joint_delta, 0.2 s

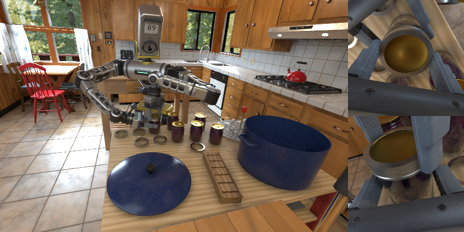R joints 85 7 -119 86 11 39 -120, 302 176 58, -49 83 -25, 86 51 0, 67. L joints 74 53 -68 136 -90 103 -25, 303 175 101, 0 0 -100, -96 27 0, 70. Torso joints 396. Base. Camera 1068 542 482, -87 -29 -41, -34 94 5

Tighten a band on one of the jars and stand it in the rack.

R505462489433478591514487 L496501503501498499224489 B500500500
